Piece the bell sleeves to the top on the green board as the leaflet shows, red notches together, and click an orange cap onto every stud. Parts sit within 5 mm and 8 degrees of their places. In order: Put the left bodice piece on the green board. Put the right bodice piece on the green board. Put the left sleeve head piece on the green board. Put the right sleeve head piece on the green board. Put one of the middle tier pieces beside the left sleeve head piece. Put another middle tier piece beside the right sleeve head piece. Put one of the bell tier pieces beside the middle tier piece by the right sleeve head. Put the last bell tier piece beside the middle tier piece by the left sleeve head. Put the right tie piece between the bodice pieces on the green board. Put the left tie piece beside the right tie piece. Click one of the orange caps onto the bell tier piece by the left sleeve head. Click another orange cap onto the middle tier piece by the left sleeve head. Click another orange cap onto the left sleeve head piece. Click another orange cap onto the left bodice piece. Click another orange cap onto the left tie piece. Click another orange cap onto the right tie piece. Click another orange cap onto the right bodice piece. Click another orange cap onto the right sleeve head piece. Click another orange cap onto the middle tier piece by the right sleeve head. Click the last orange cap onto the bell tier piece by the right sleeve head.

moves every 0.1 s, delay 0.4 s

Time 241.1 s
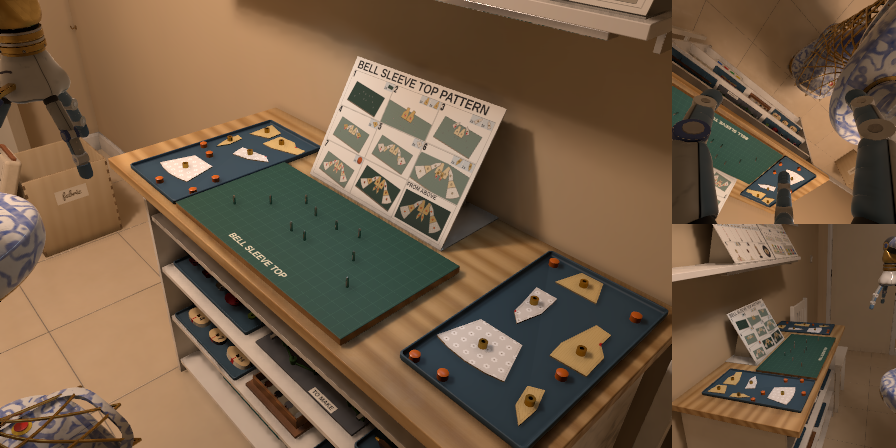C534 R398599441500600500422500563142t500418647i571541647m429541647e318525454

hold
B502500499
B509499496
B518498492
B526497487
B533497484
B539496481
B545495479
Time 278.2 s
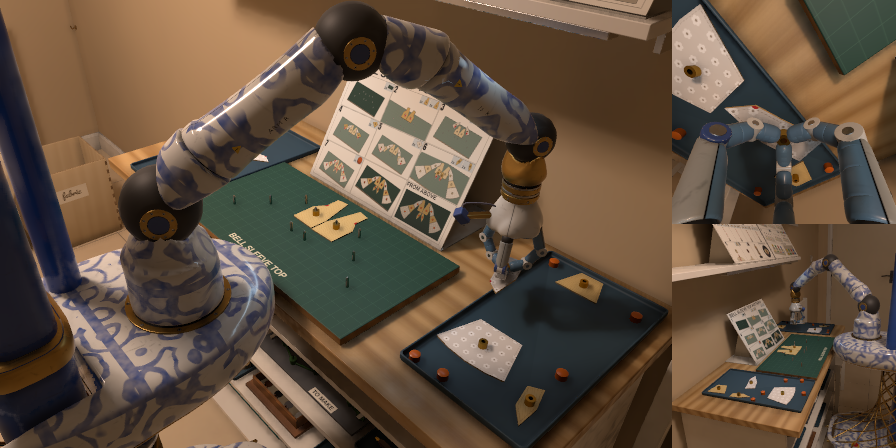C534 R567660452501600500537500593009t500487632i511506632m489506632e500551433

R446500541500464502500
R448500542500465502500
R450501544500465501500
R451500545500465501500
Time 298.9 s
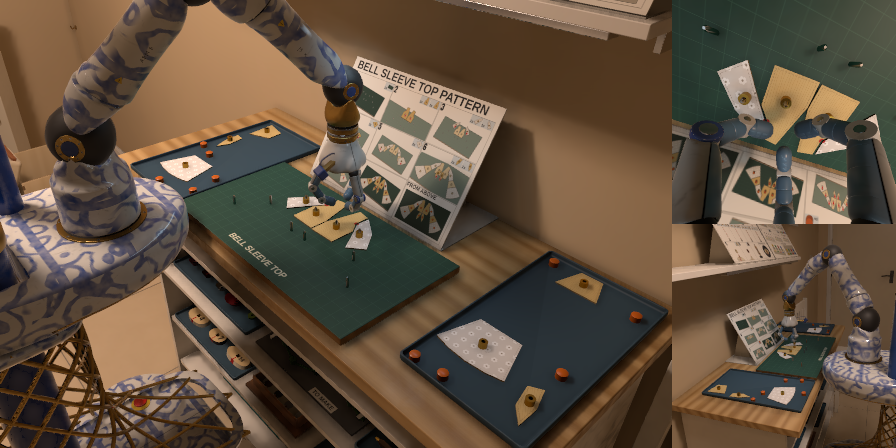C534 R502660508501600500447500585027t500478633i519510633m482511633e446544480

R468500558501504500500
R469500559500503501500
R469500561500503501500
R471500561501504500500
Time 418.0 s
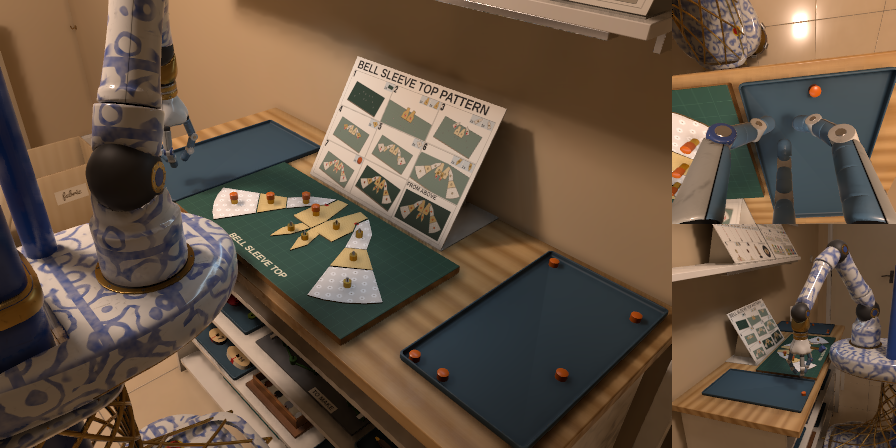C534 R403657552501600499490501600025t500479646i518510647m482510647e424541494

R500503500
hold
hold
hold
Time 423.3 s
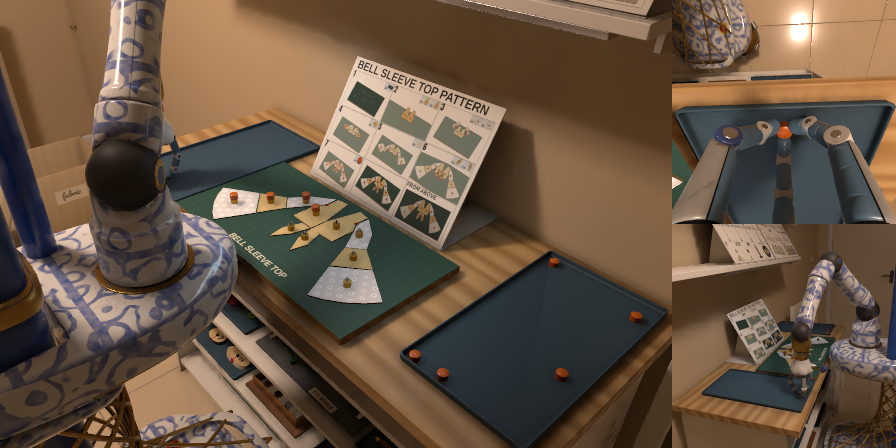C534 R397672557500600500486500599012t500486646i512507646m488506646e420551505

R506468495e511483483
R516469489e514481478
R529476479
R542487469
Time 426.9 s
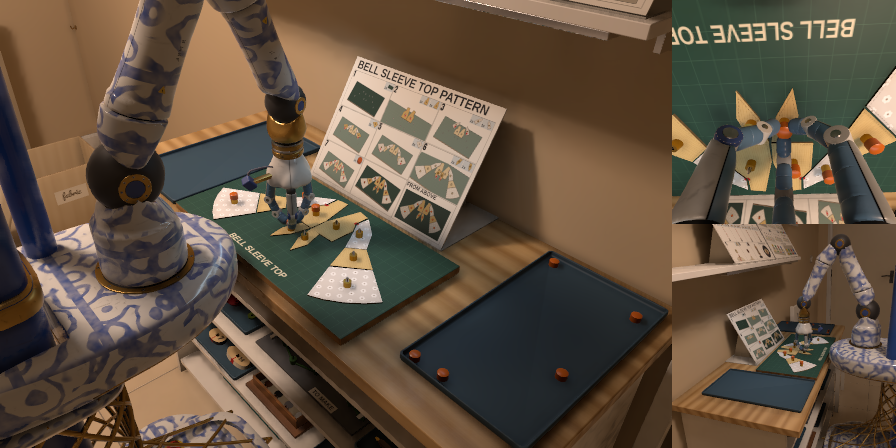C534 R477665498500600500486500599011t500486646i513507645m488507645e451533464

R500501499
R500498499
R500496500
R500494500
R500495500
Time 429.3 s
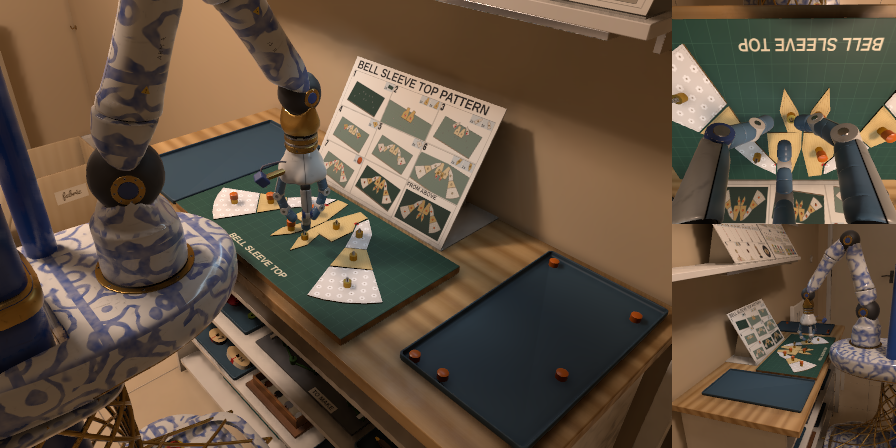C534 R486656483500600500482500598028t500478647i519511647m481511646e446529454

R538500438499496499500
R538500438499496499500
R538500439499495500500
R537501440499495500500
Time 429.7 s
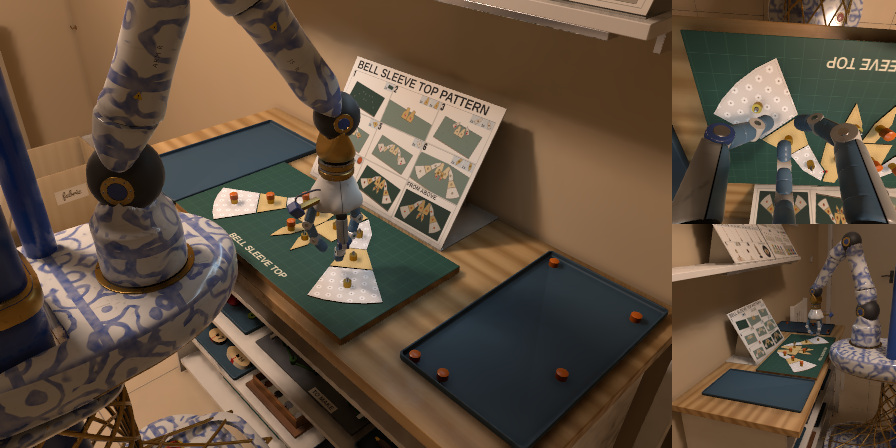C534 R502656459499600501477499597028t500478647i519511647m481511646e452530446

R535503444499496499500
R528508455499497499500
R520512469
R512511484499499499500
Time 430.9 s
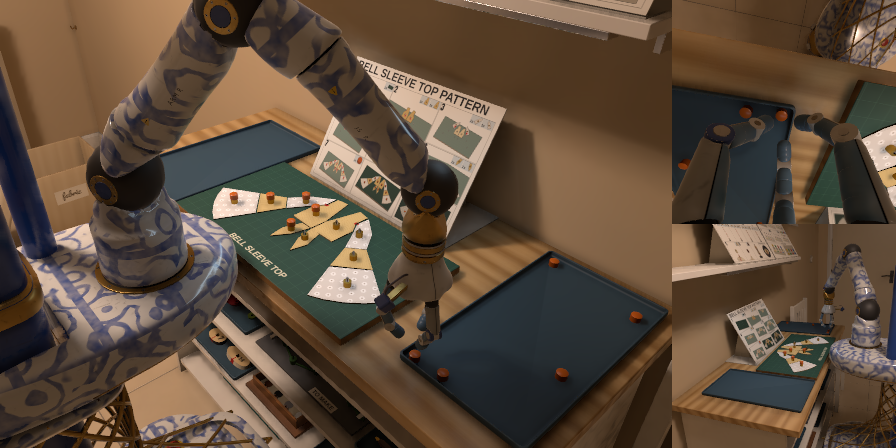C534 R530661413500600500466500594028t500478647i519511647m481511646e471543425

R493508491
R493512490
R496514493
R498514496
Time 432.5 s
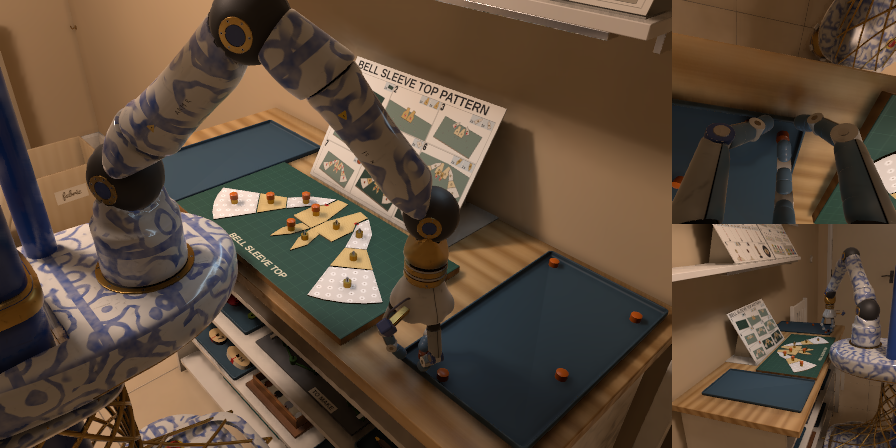C534 R531669410500600500466500594028t500478647i519511647m482511646e475548423

R504491505m499500501
R507489508m501500500
R509491510
R508493510
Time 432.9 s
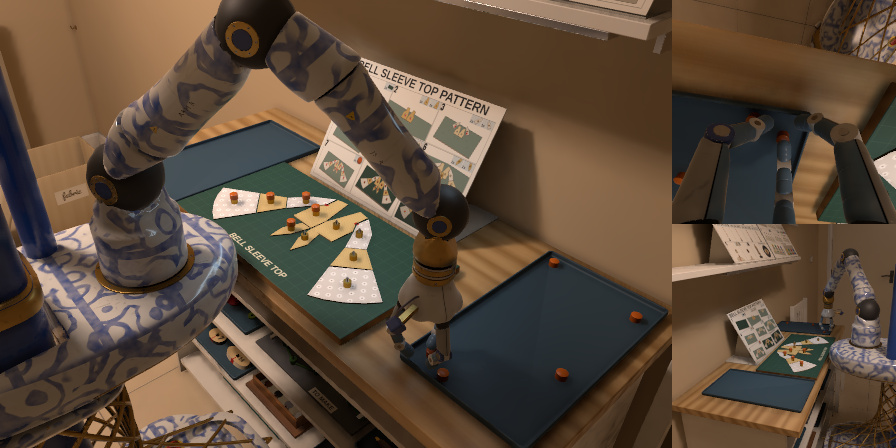C534 R534668411500600500466500594029t500478647i519511647m480511647e476549423

hold
R502499502
hold
R500500500
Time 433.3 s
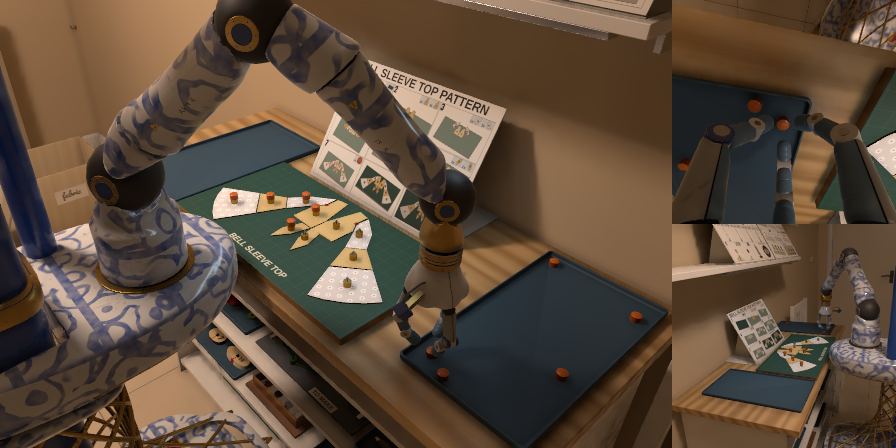C534 R537665414500600500466500594029t500478647i519511647m480512647e476548425

R500500500500499500500
R500503500500494500500
R500507499500489500500
R500510500500489500500
R500513500500493500500
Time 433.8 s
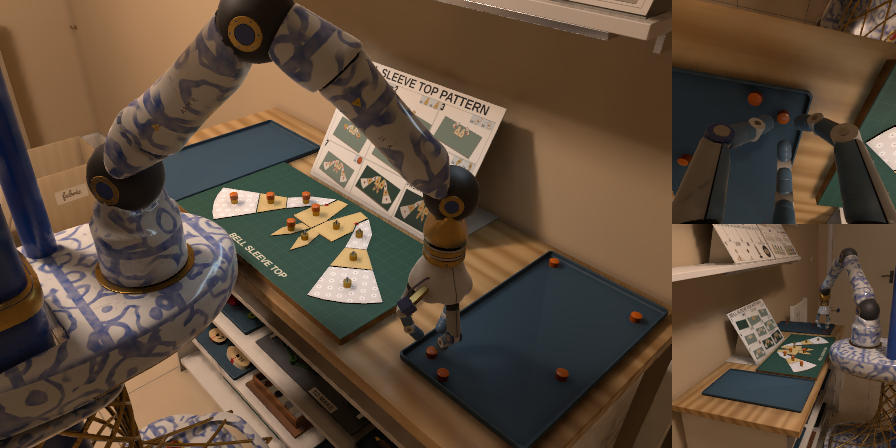C534 R538664415500600500466500594029t500478647i519511647m480512647e476548425

R500514500
R500513500
R500509500
R500506500
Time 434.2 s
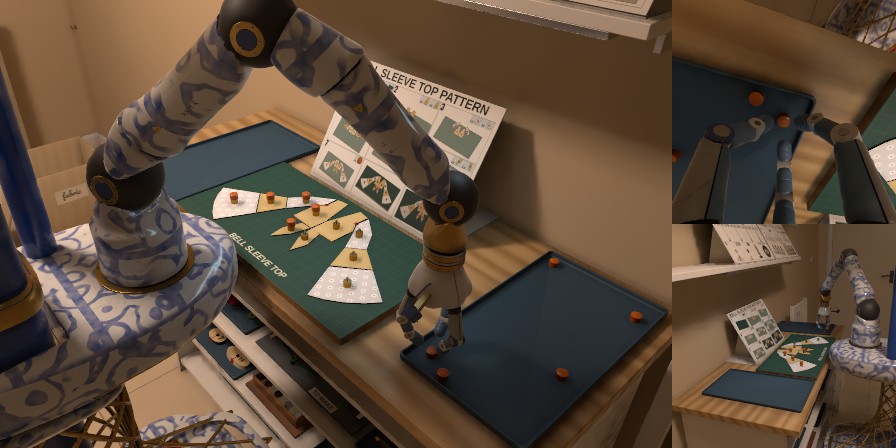C534 R538667415500600500455500589029t500478647i519511647m480512647e477549424

hold
hold
R500502500i500501500
hold
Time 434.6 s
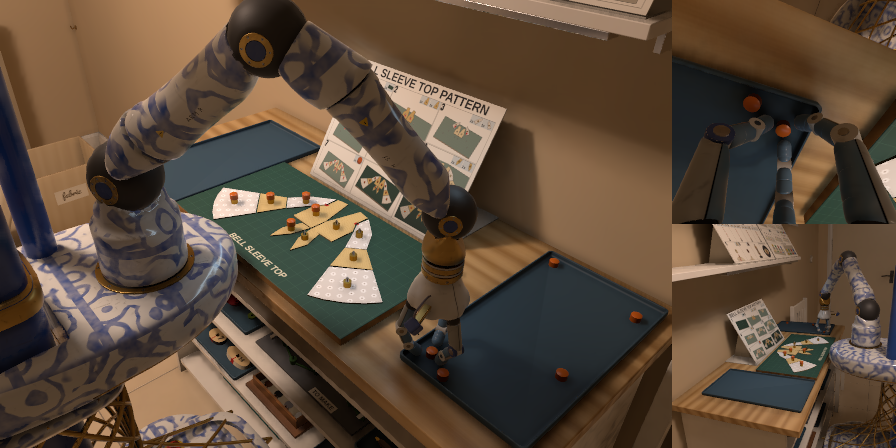C534 R538672415500600500453500588029t500478647i519511647m480512647e480552423

Rt500503500i497499500m502498500
Rt500505500i496498500m504497500
Rt500505500
Rt500505500i496498500m504497500
Rt500505500i496498500m504498500
Rt500505500i496498500m504498500
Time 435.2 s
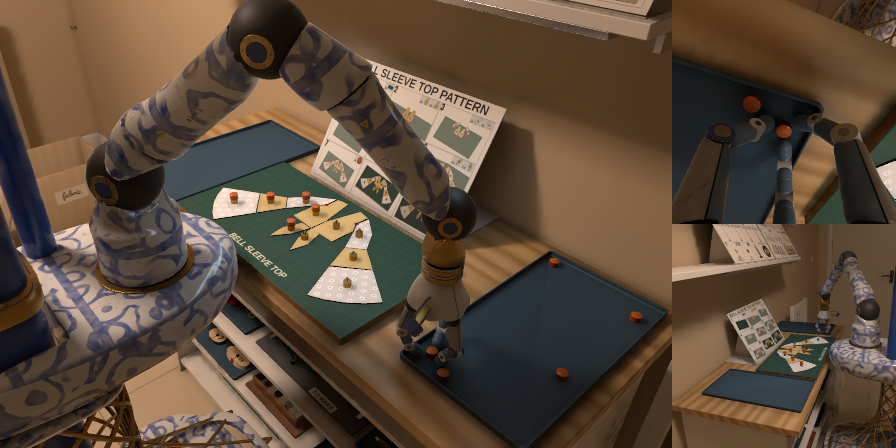C534 R538672415500600500453500588026t500479647i518510646m482511646e480552423

Rt500503500i496498500m504498500
Rt500505497i493496496m507496496
Rt500511494i486492492m514492492
Rt500516491i481489487m520488487
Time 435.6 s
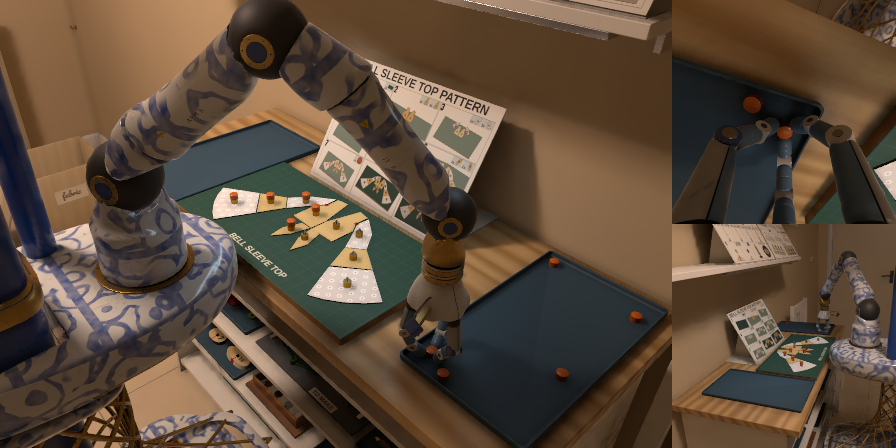C534 R538672415500600500453500588016t500485647i514508646m486508647e480552423

R499500500t500515492m519489488
R499496500
R500490500i482490489
R500480500
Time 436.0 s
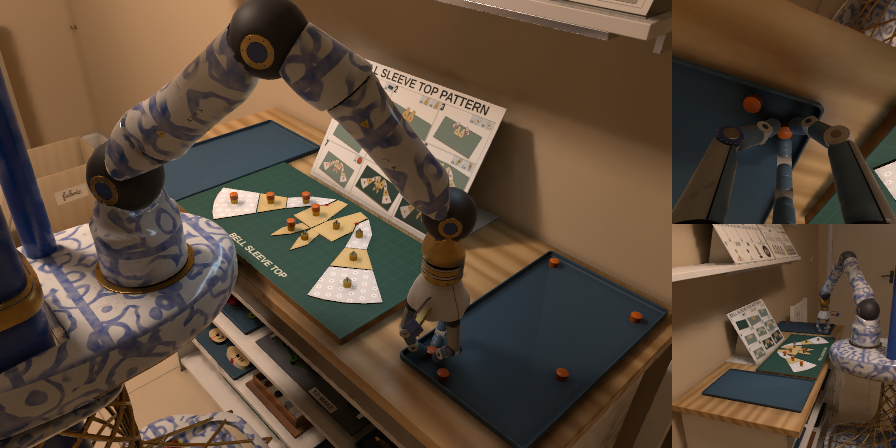C534 R538672415500600500453500588012t500487646i513507646m487507646e480552423

R499472502
R493469509
R487471518500501500500
R478479531500502500500
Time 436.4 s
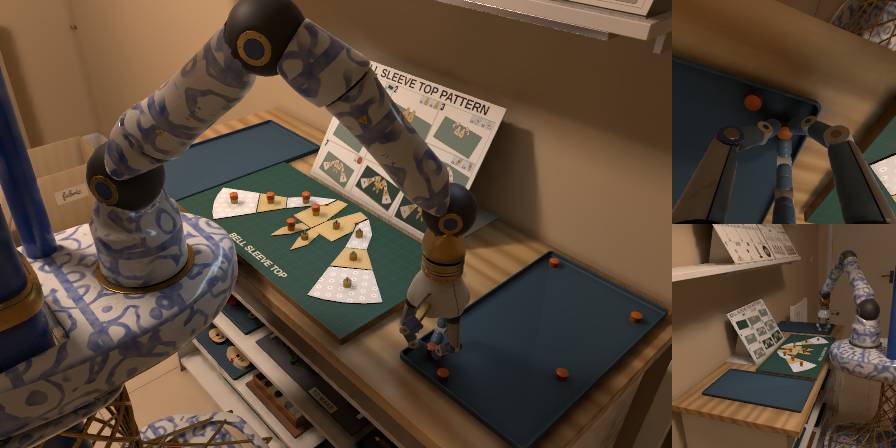C534 R538668415500600500453500588012t500487646i513507646m488507646e478550424

R469489543500502501500
R463497551500502501500
R461500554500503501500
R461500555501503501500
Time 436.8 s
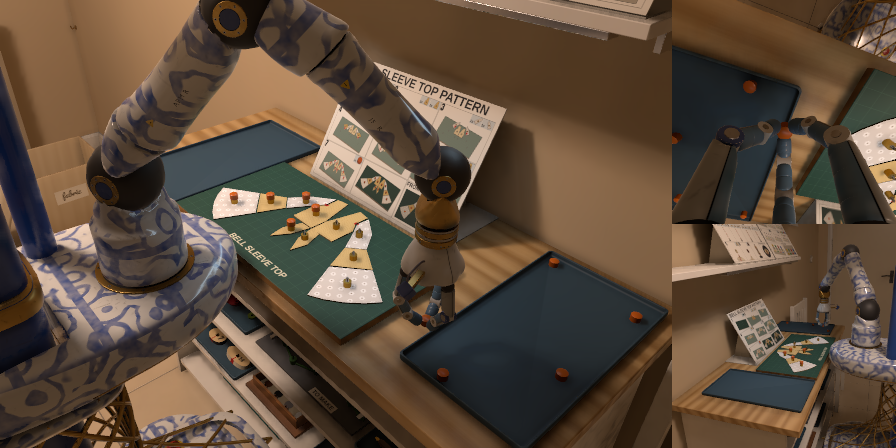C534 R534658420501600500454501589012t500487646i512507646m488507646e472544427

R461500555501503501500
R460500555501503501500
R460501555500503500500
R460501555500503500500
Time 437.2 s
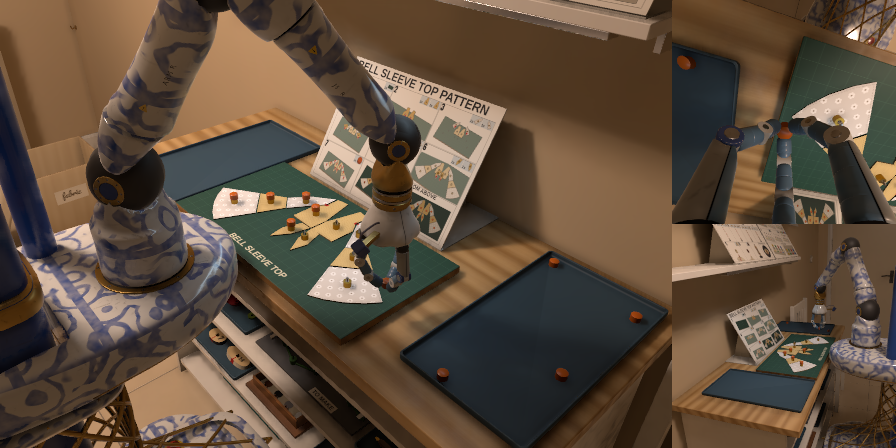C534 R517656444501600499458501591012t500487646i512507646m488507646e460534439

R461501554501503501500
R463501553501503501500
R465504550501502501500
R472508540501502501500
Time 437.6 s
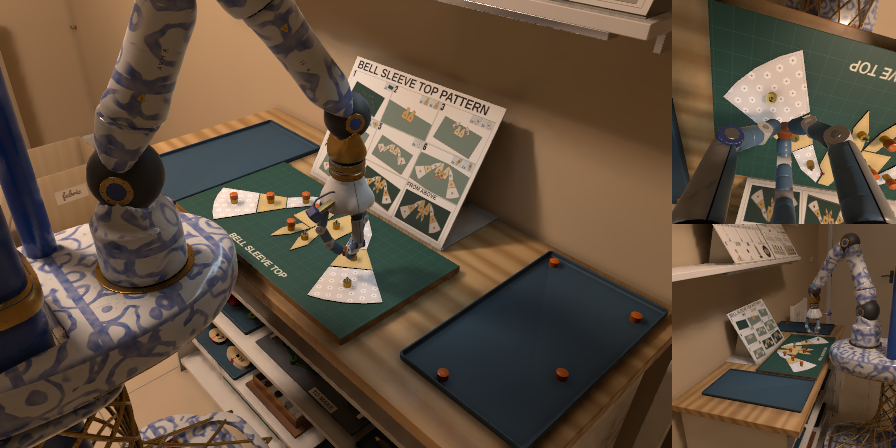C534 R503656464501600499461501592012t500487646i513507646m488507646e453531446

R481512527
R490511514
R496507505
R500503501
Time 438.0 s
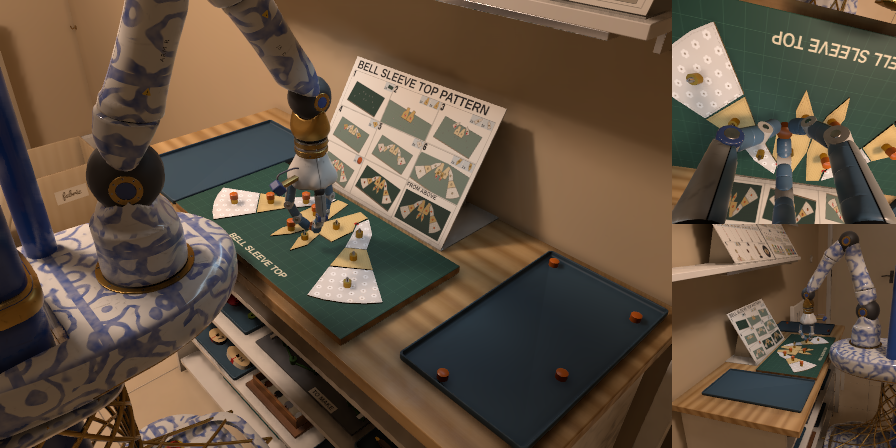C534 R488657485501600499465501594012t500487646i513507646m488507646e448530454

hold
R500500500
hold
hold
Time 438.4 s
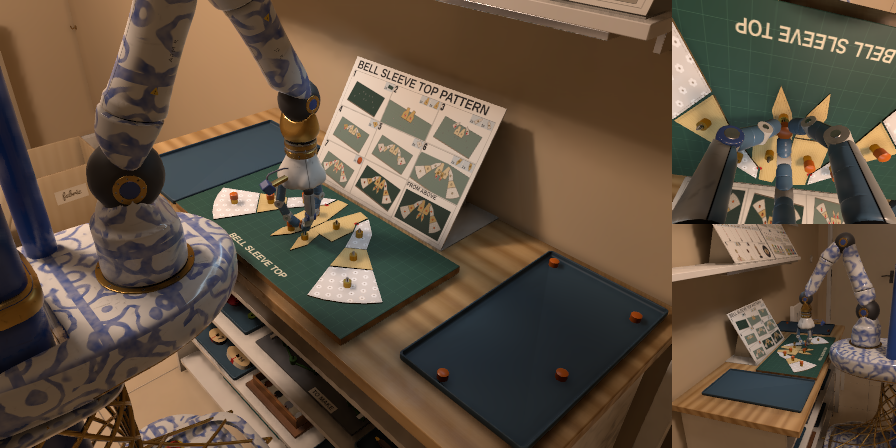C534 R484661490500600500466500594012t500487646i513507646m488507646e450531458

hold
R500501500i482491489
R501502499
R501503499
R500504499
R500504500
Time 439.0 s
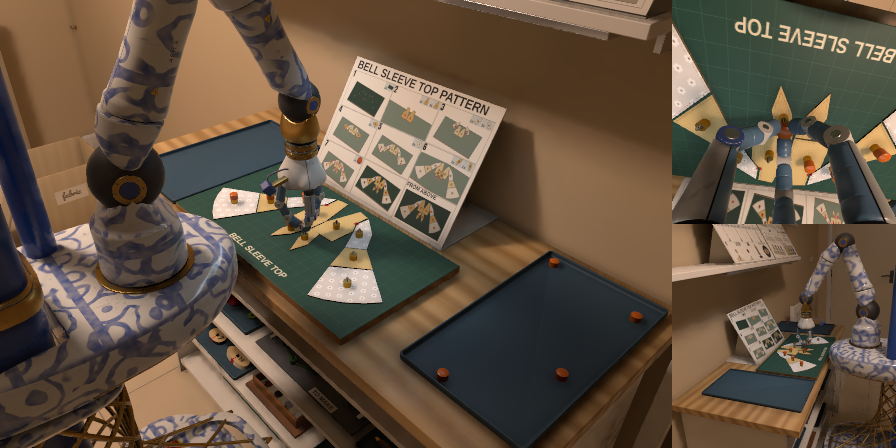C534 R484661490500600500466500594012t500487646i513507646m488507646e450531458

R500504500
R500505500
R500506500
R500506500
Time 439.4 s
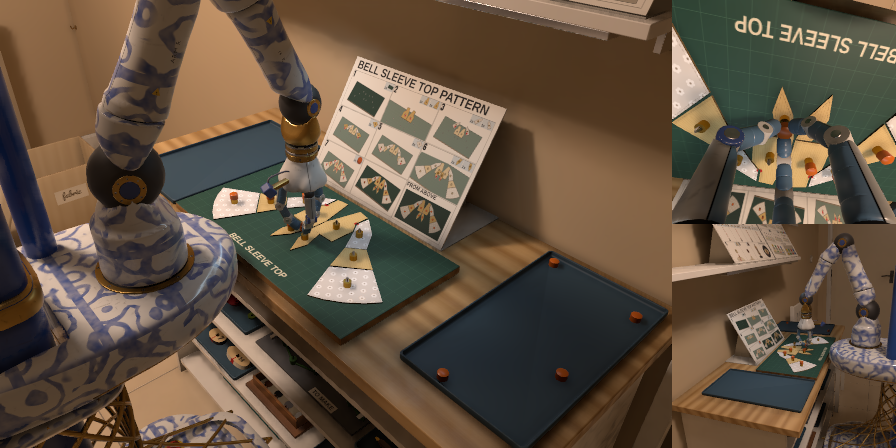C534 R484662489500600500466500594012t500487646i512507646m488507646e451532458

R500505500
R500506500
R500507500
hold
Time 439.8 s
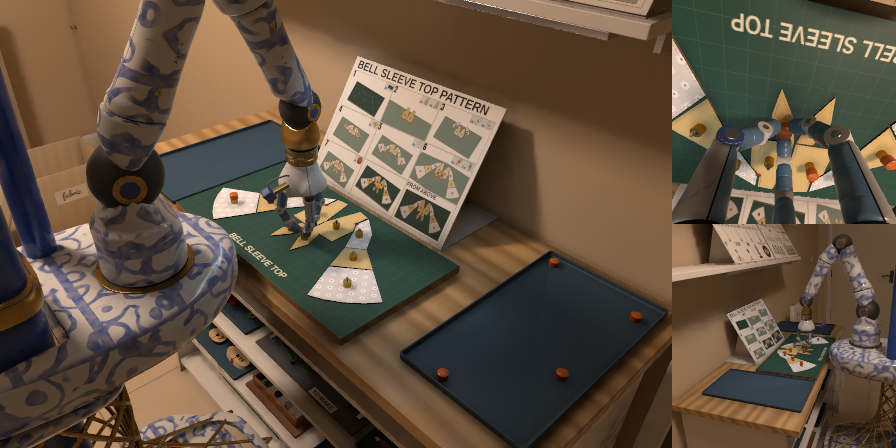C534 R484665489500600500466500594012t500487646i512507645m488507646e453533459

R500504500
R500501500i483492491
R500497500
R500495500
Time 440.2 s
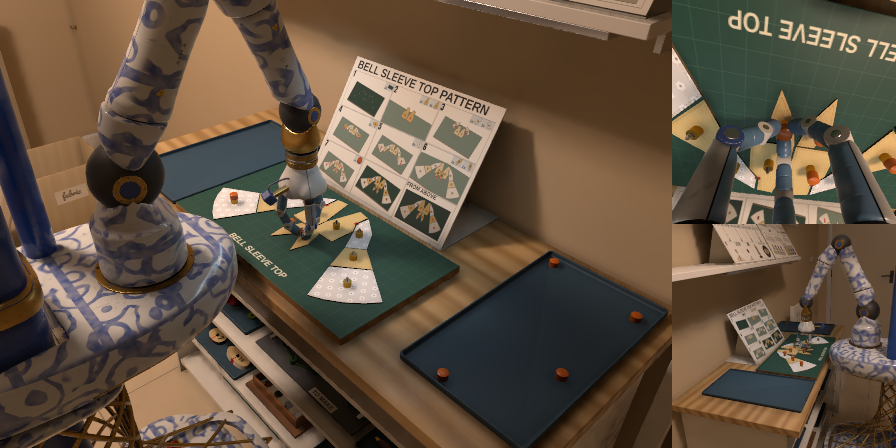C534 R484666489500600500466500594011t500488646i512507645m488507646e454533460

R500494500
R500495500
Rm520489486
hold
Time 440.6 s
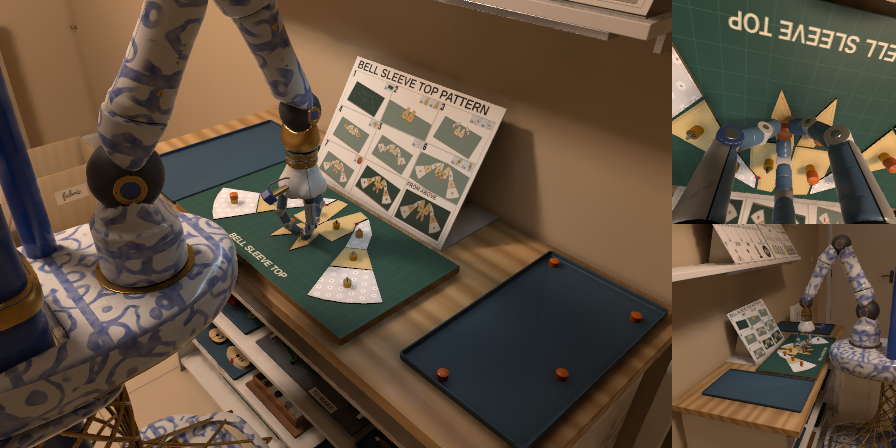C534 R484665489500600500466500594012t500487646i512507645m487507646e454533459

hold
R500497500t500507496i491495495m511494494
R500498500t500501500i499500500m500500501
Rt500499500i501500500m499501500
R500496500t500499500i501501500m499501500
R500494500t500498499i501501499m499501499
R499490500t500498499i502501499m498501499
R499484500t500496500i503502500m497501500
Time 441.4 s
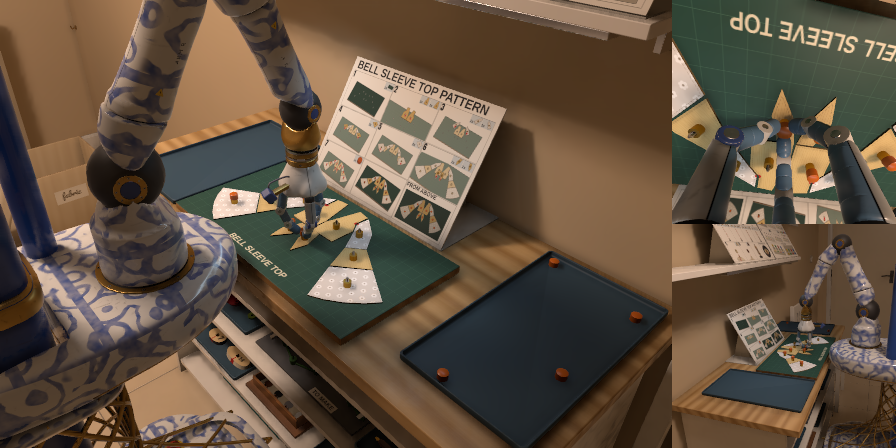C534 R484665489500600500466500594013t500486646i513508646m487508647e453533459

R501480498m497501500
R505485492500501500500t500497501
R511492483m499501500
R520498470500501500500
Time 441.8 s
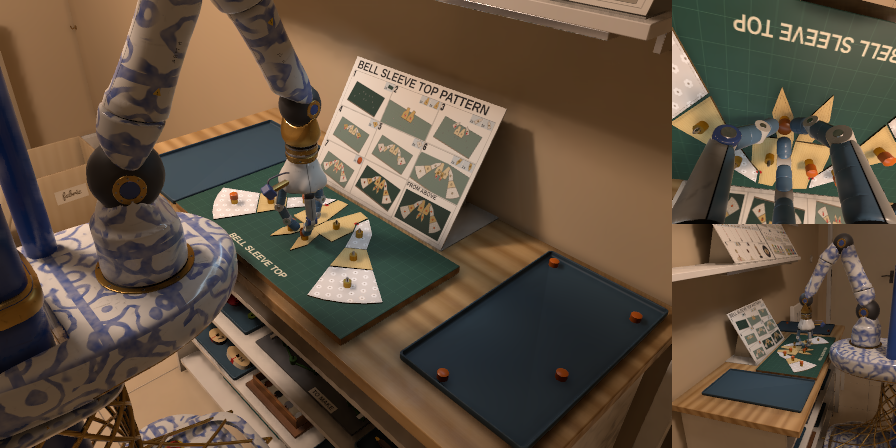C534 R484662490500600500466500594017t500484646i514509646m485509646e451532458

R528499458500502500500t500499500
R533500450499503500500
R535500446499503500500
R536500444
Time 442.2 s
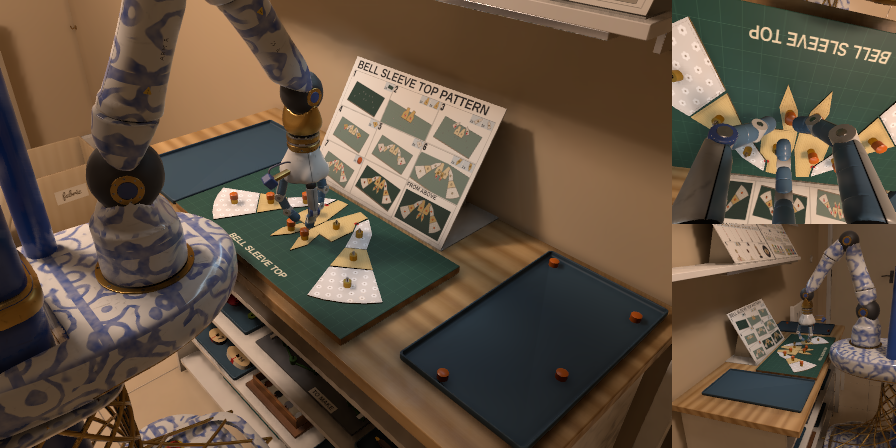C534 R487656485500600500466500594024t500480647i517510646m482510646e447529453

R536499444499502500500
R536499445499503500500
R537500444499503499500
R537500444499503499500
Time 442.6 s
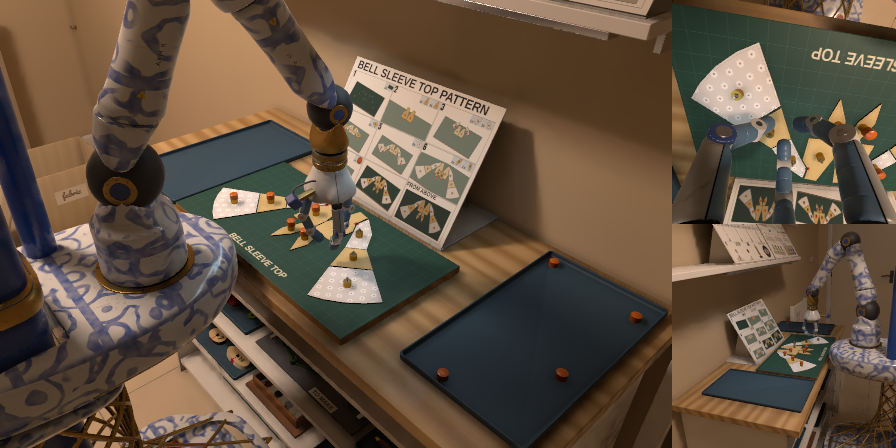C534 R501656464500600500470500595024t500480647i517510646m482510646e452531446

R537499444499503499500
R536499446
R536500446499502499500
R535502447499503499500
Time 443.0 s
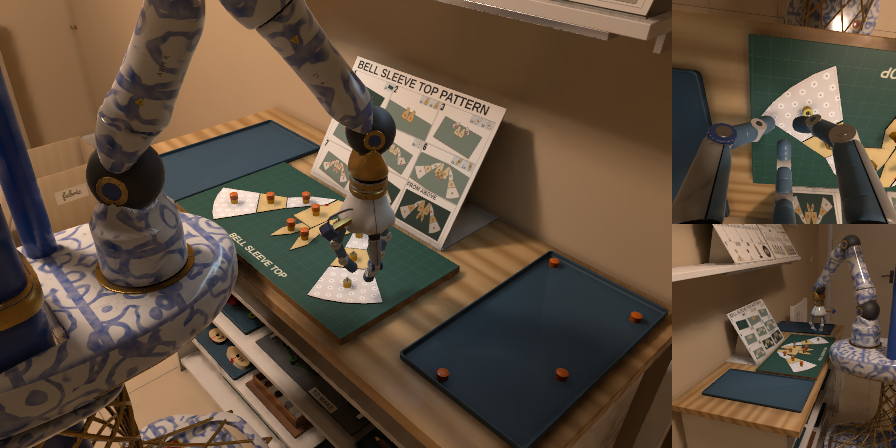C534 R514656444499600500473499596024t500479647i517510646m482510646e459534440

R533505451
R525510462499502499500
R517513475
R509510488
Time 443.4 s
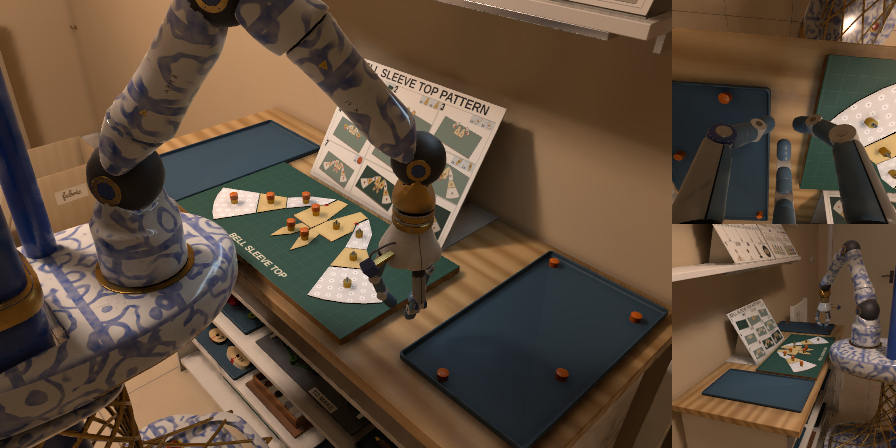C534 R529656421499600500476500597024t500479647i517510646m482510646e468540430

R504506496
R501503499
R501501500500500500500
hold
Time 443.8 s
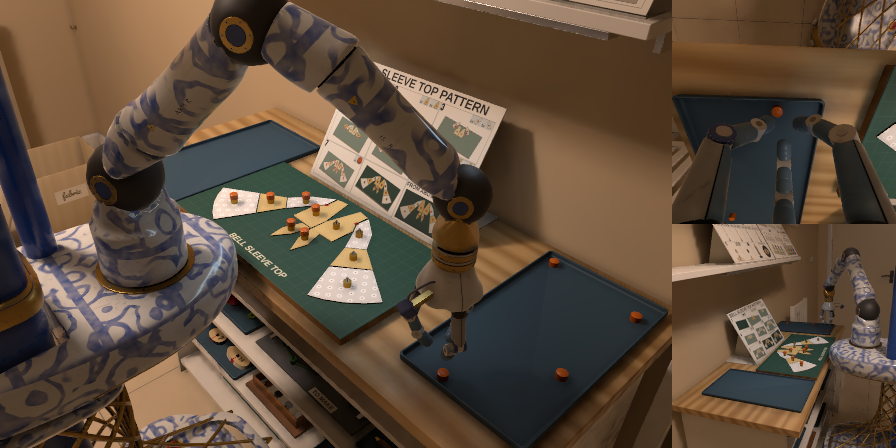C534 R539660405500600500479500598024t500479647i517510646m482510646e476549422

hold
R496502497500502500500
R492504494500504500500
R491508493500504500500
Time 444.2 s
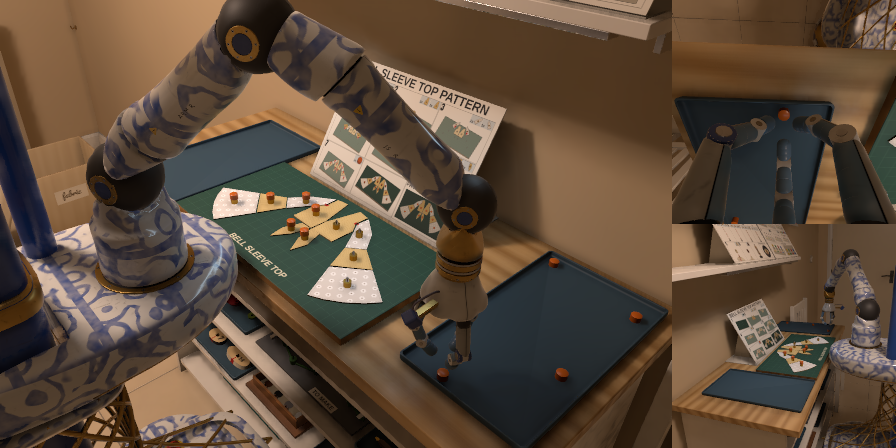C534 R540661403500600500479500598024t500479647i517510646m482510646e477550421

R491511494500504500500
R494514495500503500500
R496514497500502500500
R498511499
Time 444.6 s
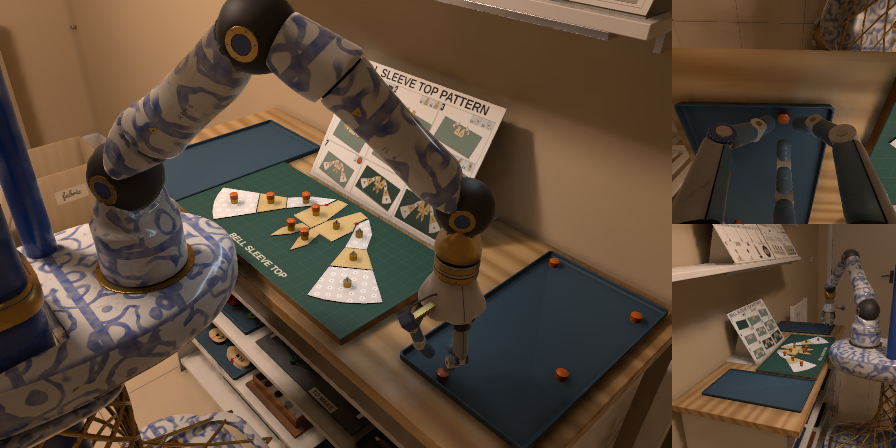C534 R538663402500600500483500598024t500479647i517510646m482510646e477550421

R500507500
R502503502
R504501504i501500501
R505500505
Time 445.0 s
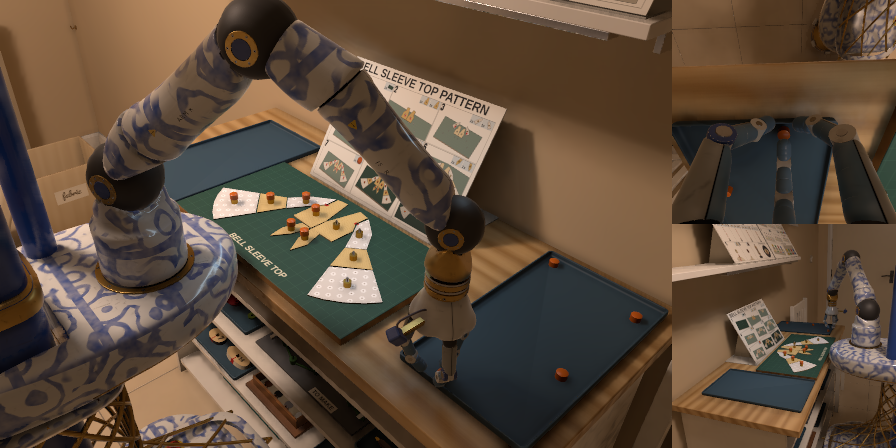C534 R536668400500600500486500599024t500479647i517510646m482510646e478552419

R505500504m498501502
R503497502m497501502
R502494502
R504491504m498501501
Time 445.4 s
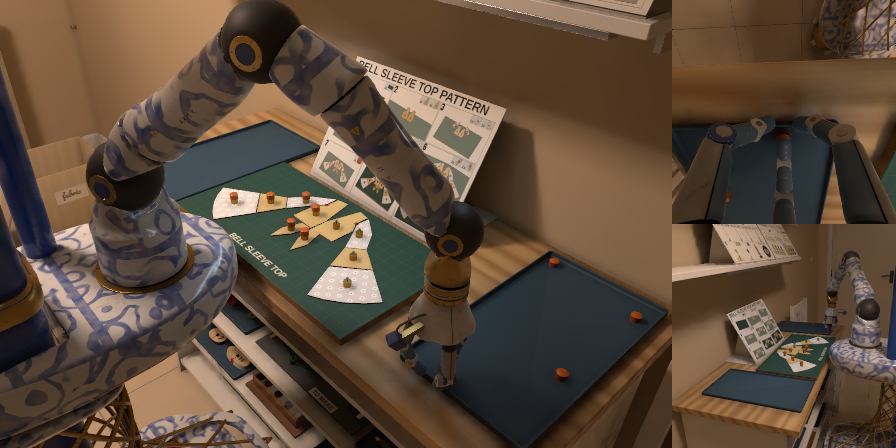C534 R537669401500600500486500599024t500479647i518510647m484509645e479552420

R508489506m500500499
R510491507m501500499
R509494508
R506497505
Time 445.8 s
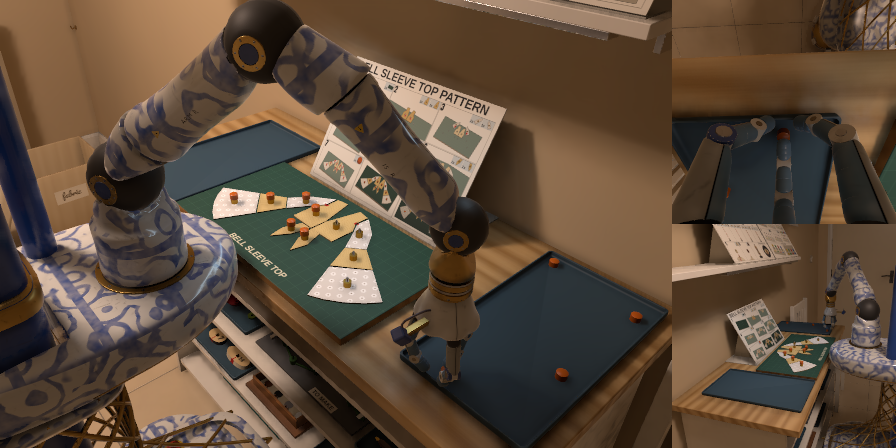C534 R538668402500600500486500599026t500479647i518510647m482510647e479552421

hold
hold
R500503499
R499506499
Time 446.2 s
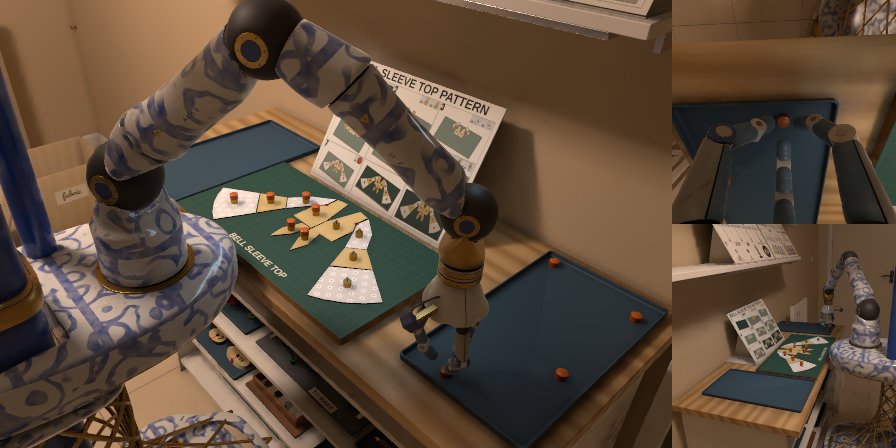C534 R542665405500600500486500599025t500479647i518510647m482510646e479552422

R499510499
R499513500
R500514500
R500512500
